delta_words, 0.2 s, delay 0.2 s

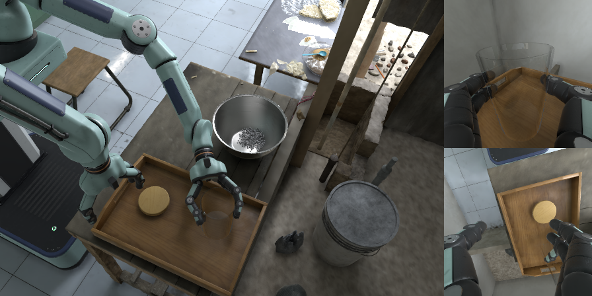R -258 880 427, 0 100 0, 65 0 76, 125, tips 0 -75 176, 15 72 178, -15 73 178. L 21 988 432, 24 17 -96, -97 0 -24, 88, tips 0 56 176, 15 -54 178, -15 -55 178. Camera 1096, 3 83 56, 100 -3 0

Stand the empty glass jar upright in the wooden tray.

R right 0 open 1t500500500i500500500m500500500 L down 1 away 1 tipaway 0 open 14t500509500i500491500m500491500
